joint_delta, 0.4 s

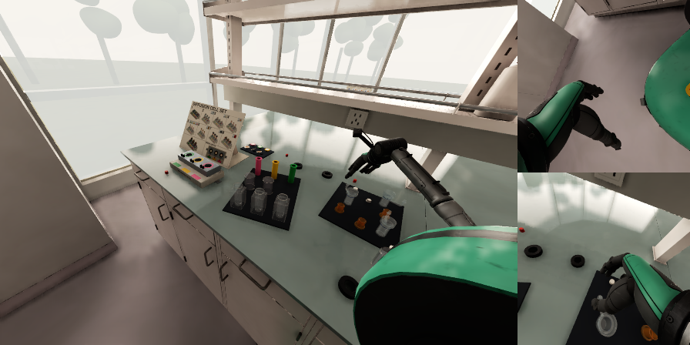R joints -8 64 37 81 46 -67 56, 428 -718 968, 35 13 -93, 31 -95 -2, 56, tips 15 12 124, 23 82 125, 6 82 125, -10 40 66, -22 39 59. L joints -25 9 0 59 3 0 -4, 131 312 419, -13 16 -98, -99 7 14, 96, tips 15 12 123, 21 -106 124, 4 -106 125, -13 -107 122, -28 -104 102. Torso joints 269. Base. Head -32 28. Camera 122 -48 1344, 70 -47 -54, -53 -85 5

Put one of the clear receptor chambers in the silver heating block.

R505511487498493494519501t500500500i500500500m500500500r500500500l500500500 L500500500501500500500500 B500500500
